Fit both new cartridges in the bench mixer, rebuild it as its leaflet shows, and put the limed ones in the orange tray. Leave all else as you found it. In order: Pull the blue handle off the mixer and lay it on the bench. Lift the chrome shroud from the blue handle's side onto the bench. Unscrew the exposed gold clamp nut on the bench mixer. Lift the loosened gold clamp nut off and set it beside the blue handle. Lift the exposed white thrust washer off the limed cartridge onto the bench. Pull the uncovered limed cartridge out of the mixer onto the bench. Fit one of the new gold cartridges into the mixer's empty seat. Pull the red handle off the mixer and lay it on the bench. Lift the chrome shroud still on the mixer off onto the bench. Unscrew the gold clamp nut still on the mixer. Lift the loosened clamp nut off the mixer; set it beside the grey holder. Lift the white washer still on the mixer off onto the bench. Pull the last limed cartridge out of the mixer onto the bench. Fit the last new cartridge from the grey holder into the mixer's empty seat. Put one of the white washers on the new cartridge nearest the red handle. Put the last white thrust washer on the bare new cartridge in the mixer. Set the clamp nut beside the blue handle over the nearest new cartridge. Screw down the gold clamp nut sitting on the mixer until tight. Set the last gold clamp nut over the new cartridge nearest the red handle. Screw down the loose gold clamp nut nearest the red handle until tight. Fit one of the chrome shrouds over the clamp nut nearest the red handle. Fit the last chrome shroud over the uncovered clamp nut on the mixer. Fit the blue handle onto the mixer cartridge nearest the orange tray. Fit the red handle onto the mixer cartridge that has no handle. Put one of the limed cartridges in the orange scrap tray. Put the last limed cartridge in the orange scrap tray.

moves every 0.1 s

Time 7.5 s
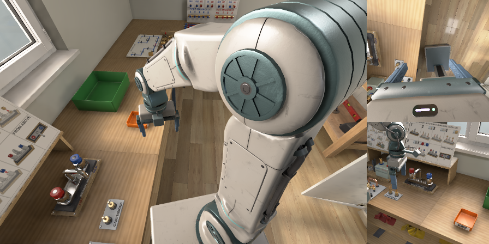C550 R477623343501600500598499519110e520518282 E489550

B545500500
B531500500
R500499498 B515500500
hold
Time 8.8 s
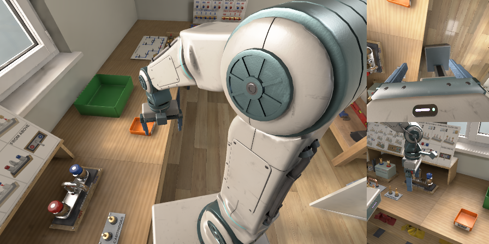C550 R483623344501600500599499514110e522518281 E492550

E609518
E631521
E638522
E629521
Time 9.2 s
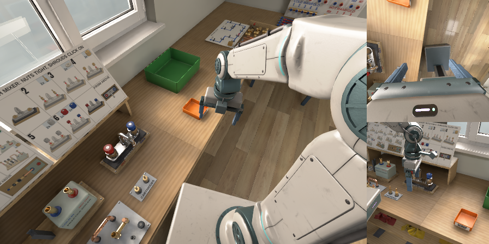C554 R537621339501600499594499466110e543517265 E520554

E604517
E568511
hold
hold
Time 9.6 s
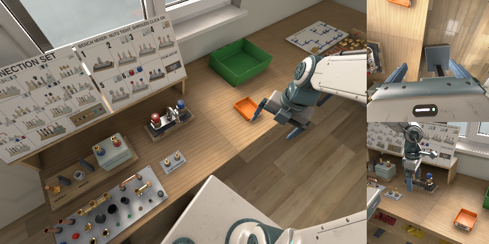C558 R573620319500600499576499435110e552516247 E540558

hold
hold
hold
hold
R487502511500494500500
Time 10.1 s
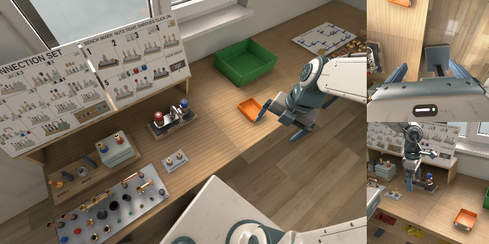C558 R574620318500600499575499434110e552516247 E541558

R474504522500488500460
R463507532500485500460
R460508535500485500463
R458508536500485500500
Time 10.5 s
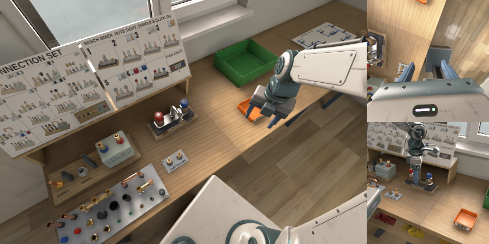C558 R561622329501600499586499449068e552517256 E541558

R458508536500485500500
R458509536501485501500
R459510536501485501500
R459510535501485500500
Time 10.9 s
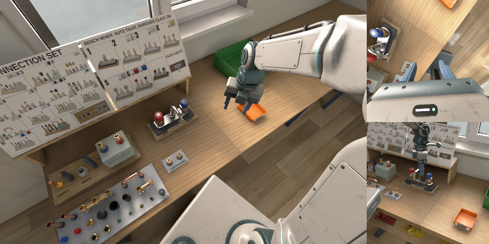C558 R544626344500600499595499469059e551522270 E541558

R458511536500484500500
R458511536500484500500
R459512535500485501500
R459513535501485501500
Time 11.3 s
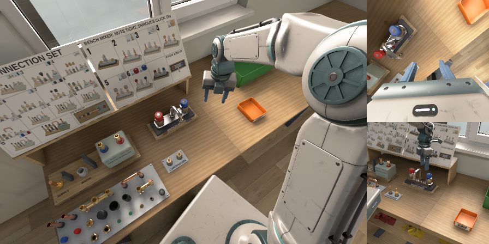C558 R527631359501600499600499490059e546530285 E541558

R459515535501485500500
R460516535501485500500
R460518534501485500500
R462521533501485500500
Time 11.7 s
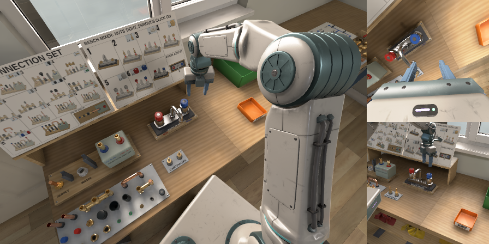C558 R511637373501600500599499512059e540542299 E541558

R464525531500485500500
R472530524500485501500
R481533516501485501500
R491533508501485500500
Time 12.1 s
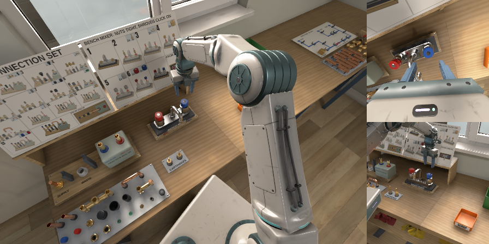C558 R499649383500600499594500533059e534556311 E541558

R497530503501485500500
R500522500501485500500
R501512499501486501500
R501504499500491500500
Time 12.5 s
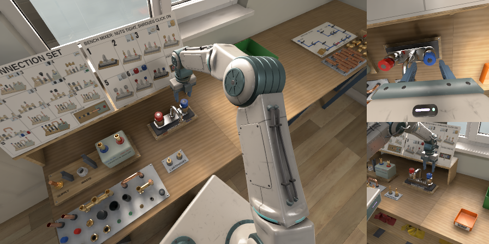C558 R498658384500600500587500550059e534561314 E541558

R501501500500497500500
hold
hold
hold
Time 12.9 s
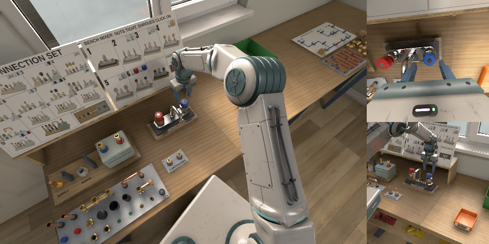C558 R498659384500600500584500554059e534562314 E541558

hold
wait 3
R502513501
R504526502
R504530502
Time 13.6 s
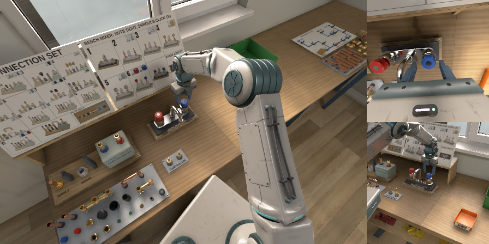C558 R499665385500600500584500554059e534564316 E541558

R502523501
R500512499
R500504499
hold
hold
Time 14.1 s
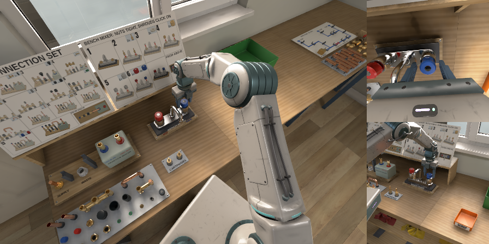C558 R499670385500600500584500554059e534567317 E541558

R500500500500500500460
R500500500500500500460
R500500500500500500460
R500500500500500500490
R500494500500500500490
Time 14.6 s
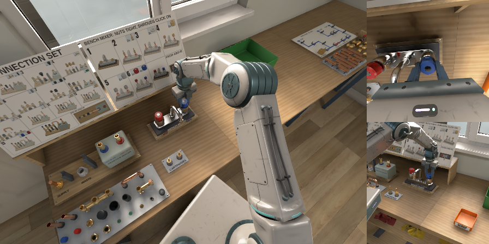C558 R499670385500600500584500554037e534567317 E541558

R500484500500500500490
R501471500
R504461500
R512465501
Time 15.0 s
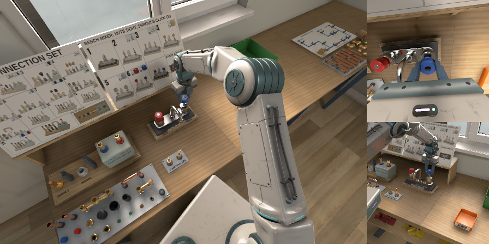C558 R500660385500600500584500554037e535562315 E541558

R525480503
R536501505
R543518506
R543529505
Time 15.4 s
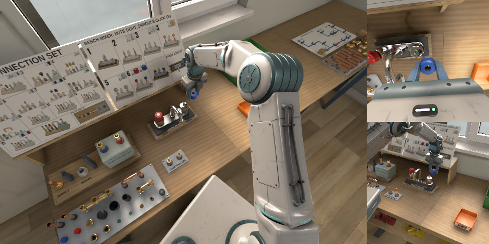C558 R512658387500600500584500554037e542560314 E541558

R542536505
R539539505
R536542504
R532544503
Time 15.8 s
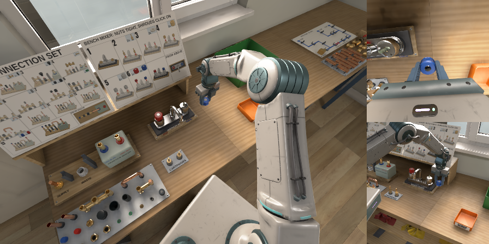C558 R529673389500600500584500554037e550567318 E541558

R528546503
R523545503
R516541502
R509531501
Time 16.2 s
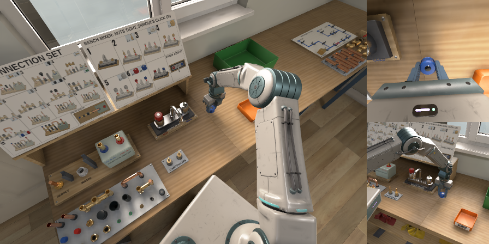C558 R538692390500600500584500554037e555579323 E541558

R503519500
R501508500
hold
hold
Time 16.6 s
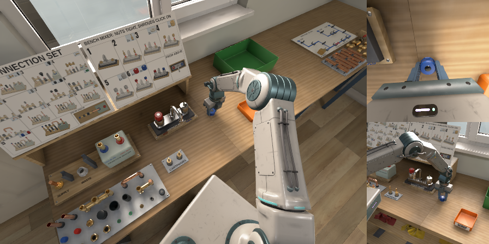C558 R539697390500600500584500554037e555582324 E541558

R500500500500500500521
hold
hold
hold
